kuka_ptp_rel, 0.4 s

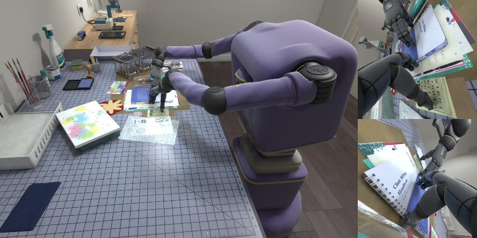R joints 59 42 -42 78 97 -63 -85, 632 -247 22, 41 17 -90, -3 99 17, 83, tips 17 -14 103, 26 92 107, 7 92 107. L joints 93 3 -94 73 55 -54 14, 614 -74 23, 26 22 -94, -49 87 7, 83, tips 17 11 104, 26 -90 107, 7 -90 107. Torso joints 212. Camera 600 853 646, -8 -79 -61, -100 9 2

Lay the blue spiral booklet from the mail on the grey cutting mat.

R: PTP_REL {A1 -1.25, A2 0.33, A3 6.45, A4 -0.98, A5 9.56, A6 -2.31, A7 -1.96}
R: GRIP(73.0)
R: SET_thumb({thumb_x -0.6, thumb_y 1.4, thumb_z 0.2})
L: SET_index({index_x 0.0, index_y -1.1, index_z -1.0})
